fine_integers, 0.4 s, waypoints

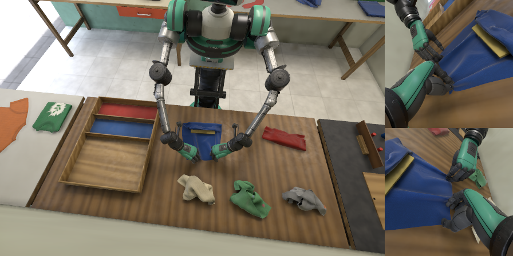R 598 -64 20, 0 1 -100, 17 98 1, 35, tips 15 22 124, 21 72 126, 4 71 125, -13 73 122, -28 75 109. L 579 80 16, 7 -3 -100, -19 98 -4, 0, tips 13 -40 125, 21 -48 125, 8 -52 127, -13 -47 121, -28 -49 110. Base. Camera 931 -22 962, -47 -5 -88, -12 99 1
59782,-6450,2034,-2755,-31259,-155,3474,1464,2181,12411,2083,7178,12554,416,7130,12509,-1272,7271,12177,-2762,7472,10928,57886,8033,1594,-2965,30549,-515,0,1262,-4041,12513,2096,-4839,12501,755,-5156,12661,-1271,-4659,12140,-2789,-4938,10955,0,0,0

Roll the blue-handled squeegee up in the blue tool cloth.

59793,-6426,1241,-2750,-31272,-168,3532,1476,2135,12417,2080,7201,12558,414,7096,12477,-1274,7307,12176,-2755,7506,10928,57897,8021,1471,-2968,30554,-523,0,1878,-7692,10631,1909,-3029,11605,482,-3899,11969,-1271,-4652,12140,-2787,-5011,10949,4,-7,-1
